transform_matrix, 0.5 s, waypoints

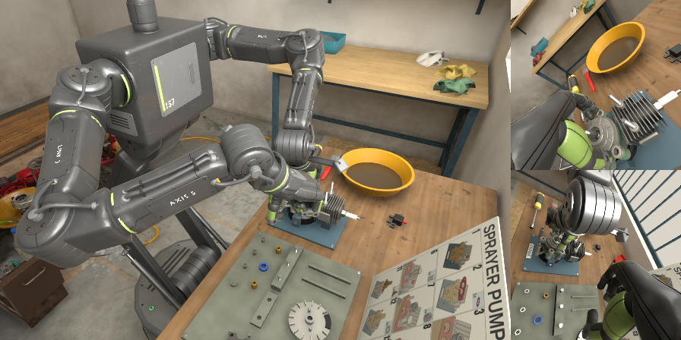R 493 -170 1021, -2 0 -100, 50 86 -1, 21, tips 16 22 107, 17 72 108, 6 44 75, -10 40 66, -21 39 59. L 453 36 917, -4 0 -100, 0 -100 0, 62, tips 15 -8 124, 22 -87 125, 8 -83 125, -10 -43 56, -22 -42 51. Base. Camera 662 -599 1476, -40 69 -60, 87 49 -2
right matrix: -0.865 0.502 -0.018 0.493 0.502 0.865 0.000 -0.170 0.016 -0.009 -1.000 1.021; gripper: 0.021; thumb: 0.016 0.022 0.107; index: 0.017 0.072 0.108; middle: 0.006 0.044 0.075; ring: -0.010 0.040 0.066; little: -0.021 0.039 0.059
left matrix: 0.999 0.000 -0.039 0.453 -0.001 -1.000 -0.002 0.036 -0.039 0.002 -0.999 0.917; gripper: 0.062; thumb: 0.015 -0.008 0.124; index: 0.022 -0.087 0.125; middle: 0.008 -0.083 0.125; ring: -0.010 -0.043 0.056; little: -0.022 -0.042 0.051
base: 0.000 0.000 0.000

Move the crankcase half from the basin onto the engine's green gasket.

right thumb: 0.016 0.021 0.107; index: 0.016 0.072 0.108; little: -0.021 0.040 0.059
left matrix: 0.999 -0.001 -0.040 0.454 -0.001 -1.000 -0.002 0.036 -0.040 0.002 -0.999 0.915; gripper: 0.047; thumb: 0.016 -0.031 0.121; index: 0.023 -0.073 0.125; middle: 0.006 -0.076 0.124; little: -0.022 -0.042 0.052
